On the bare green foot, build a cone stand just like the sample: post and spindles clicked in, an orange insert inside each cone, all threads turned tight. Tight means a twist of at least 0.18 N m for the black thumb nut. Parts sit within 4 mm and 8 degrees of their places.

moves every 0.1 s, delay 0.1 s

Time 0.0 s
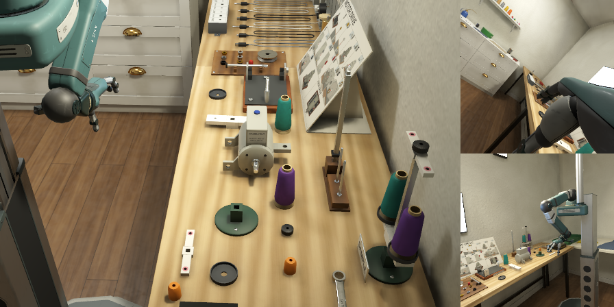C537 R418673531508588547524452585096t515488623i521606624m504606625e425576541

hold
B499500497
B498500488
B495500475
B493500462
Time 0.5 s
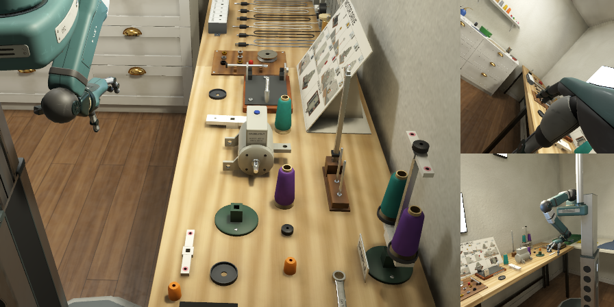C537 R420673530510588547527452584096t515488623i521606624m504606625e427576540

B491500451
R500500499 B489501441
R501500499 B487501433
B486501428
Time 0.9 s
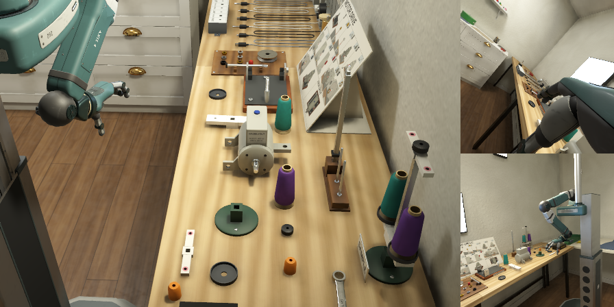C537 R427673524518588544540452578096t515488623i521606624m504606625e435576532

B485501425
B485501422
B485501421
B486501423
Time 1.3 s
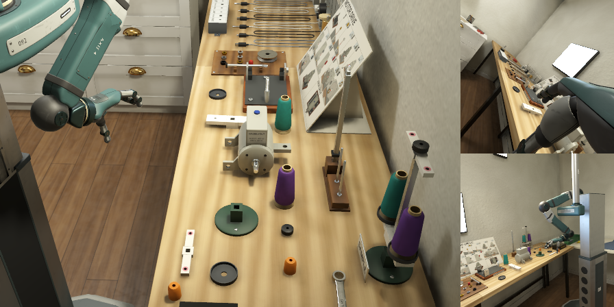C537 R434673514528588539557452567096t515488623i521606624m504606625e444576520

B486501428
B487501434
B489501442
B491501452
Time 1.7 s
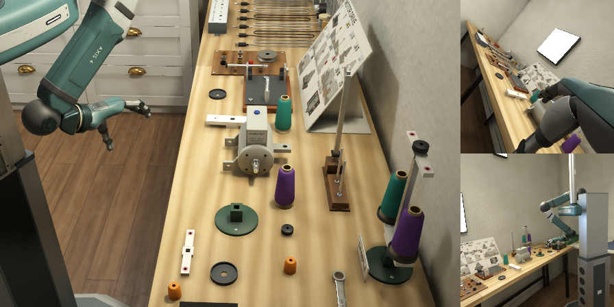C537 R438673505535588533569452554096t515488623i521606624m504606625e450576509

B493501463
R500500500 B495500474
B498500487
R500500501
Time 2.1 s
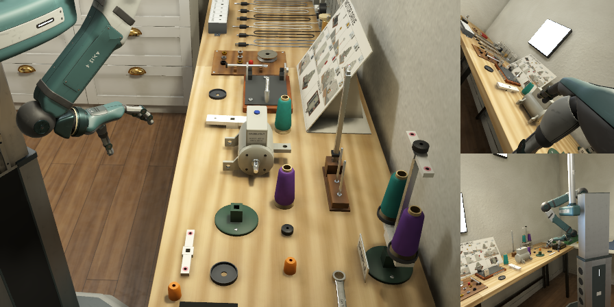C537 R440673500537588530573452548096t515488623i521606624m504606625e451576503

hold
hold
hold
hold
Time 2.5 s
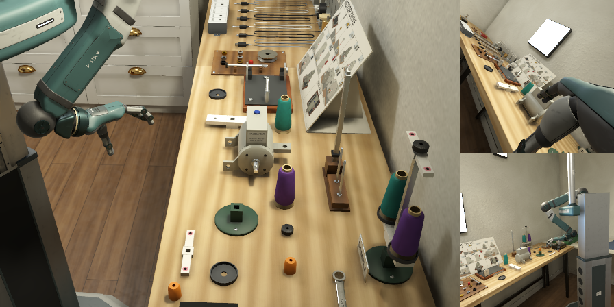C537 R440673501537588530573452548096t515488623i521606624m504606625e451576504

Ri499500500m500492500
Ri497500500m500470494
Ri495500500m501447474
Ri495500500m502449453
Rm502470457
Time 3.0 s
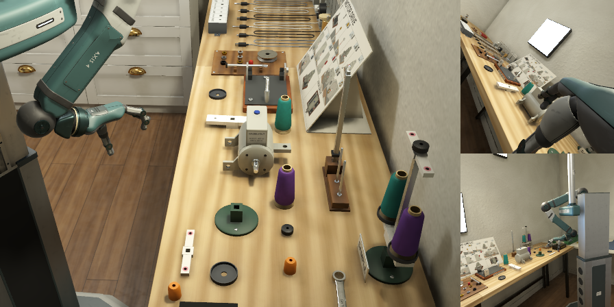C537 R440673501537588530573452548081t515488623i517605624m505562610e451576504

Rm501490475
Rm500499492
Rm500499498
Rm500500499
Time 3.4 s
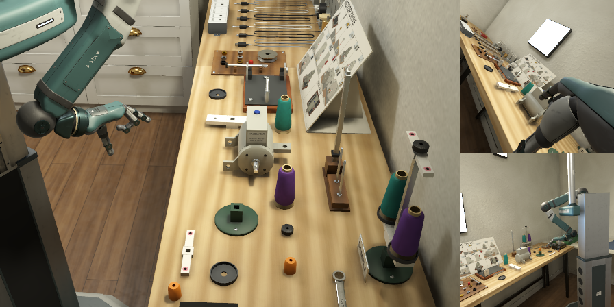C537 R440673501537588530573452548072t515488623i515605624m506544574e451576504

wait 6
R501500500t500501501i500498501
R503499499500501501500t500512502i500483502
Rt500512501
R501499499t500513501i500487500
Rt500508500i500491499
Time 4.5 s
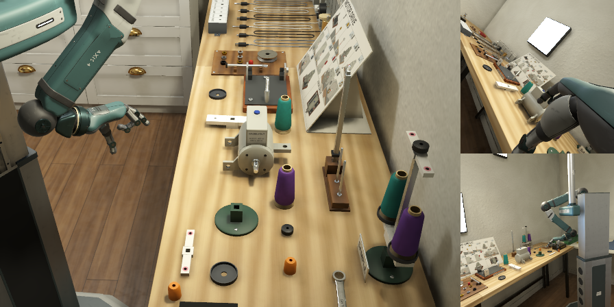C537 R441673500537588530574453548052t515499626i515588626m506544574e452575503

Ri500496500
Rt500503498i500495500
Rt500508499
Rt500506500i500491499m500500499
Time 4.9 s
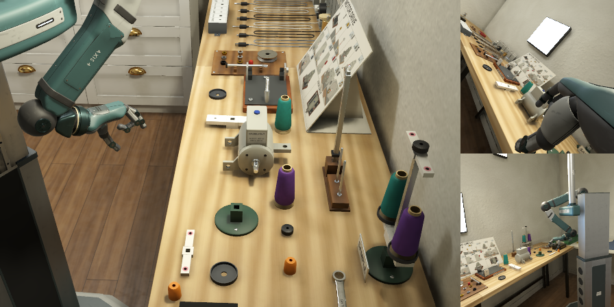C537 R441673500537588530574453548043t515505624i515583625m506544574e452575503

Rt501526498i502473495m500500497
R501500501t500508500i500493500m500500499
R511502508t500498500i500509501m500500501
R522504517
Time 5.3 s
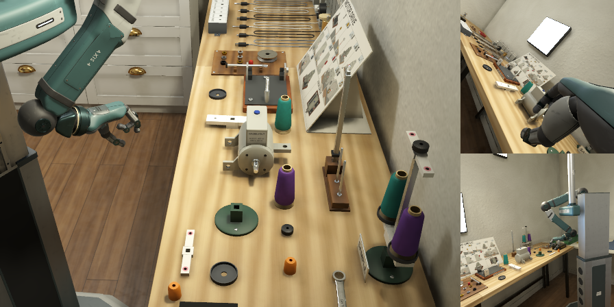C537 R441673501537588530574453548019t516521624i516568624m506544573e452574503

R534504523501501502500
R541501522501504505500
R546491511502508508500
R547482498503512509500
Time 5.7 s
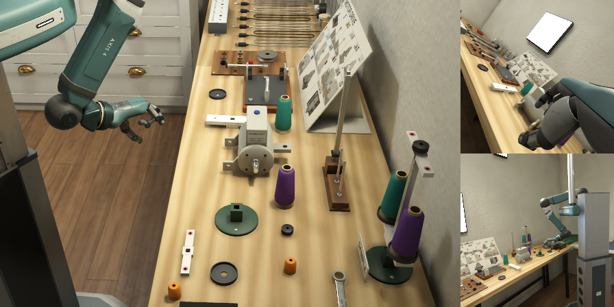C537 R456674510534589530578456544035t515513624i516581625m506544574e456560503

R546477489504514508500
R545475484504514506500
R544474482505514505500
R543474480505514505500
